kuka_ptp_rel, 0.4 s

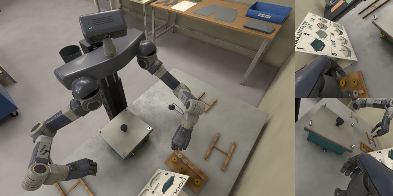R joints 107 71 -69 95 110 -109 -80, 266 -436 142, 0 -1 -100, 26 97 -1, 40, tips 15 19 124, 21 74 126, 4 74 125, -13 75 122, -28 76 109. L joints 7 61 -42 77 65 -90 -31, 509 -41 141, -1 0 -100, -18 98 0, 20, tips 15 -22 124, 15 -72 126, 6 -44 74, -10 -41 66, -22 -39 59. Torso joints 571. Base. Camera 654 -360 916, -47 45 -76, 73 68 -5

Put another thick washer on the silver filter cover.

R: PTP_REL {A1 0.10, A2 -0.07, A3 -0.03, A4 0.08, A5 -0.05, A6 0.01, A7 -0.05}
R: GRIP(39.8)
L: PTP_REL {A1 -2.38, A2 1.28, A3 -0.63, A4 -15.54, A5 -0.88, A6 9.10, A7 -7.62}
L: GRIP(20.3)
